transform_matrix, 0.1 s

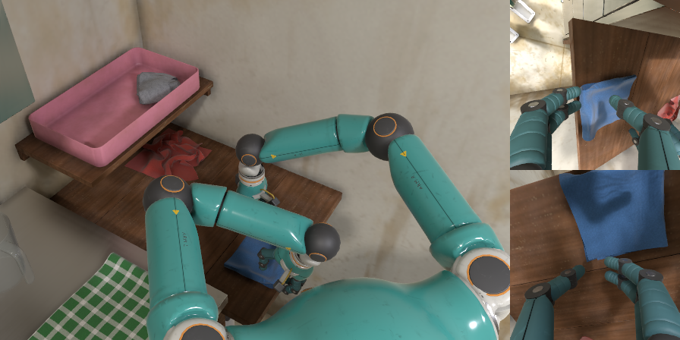R 535 10 876, 1 -1 -100, -54 84 -2, 28, tips 0 -23 145, 12 21 146, -12 22 146. L 361 8 876, 39 24 -89, 66 60 45, 40, tips 0 29 146, 12 -28 146, -12 -28 146. Base. Camera -285 261 1848, 70 -22 -68, -29 -96 2
right matrix: -0.842 -0.539 0.014 0.535 -0.539 0.842 -0.012 0.010 -0.005 -0.017 -1.000 0.876; gripper: 0.028; thumb: 0.000 -0.023 0.145; index: 0.012 0.021 0.146; middle: -0.012 0.022 0.146
left matrix: -0.639 0.661 0.394 0.361 0.765 0.598 0.239 0.008 -0.077 0.454 -0.888 0.876; gripper: 0.040; thumb: 0.000 0.029 0.146; index: 0.012 -0.028 0.146; middle: -0.012 -0.028 0.146
base: 0.000 0.000 0.000

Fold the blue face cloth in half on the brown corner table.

right matrix: -0.893 -0.450 -0.007 0.541 -0.450 0.893 -0.006 0.016 0.009 -0.003 -1.000 0.870; thumb: 0.000 -0.024 0.145; middle: -0.012 0.021 0.146
left matrix: -0.639 0.661 0.394 0.361 0.765 0.598 0.239 0.008 -0.077 0.454 -0.888 0.874; thumb: 0.000 0.030 0.146; index: 0.012 -0.029 0.146; middle: -0.012 -0.027 0.146
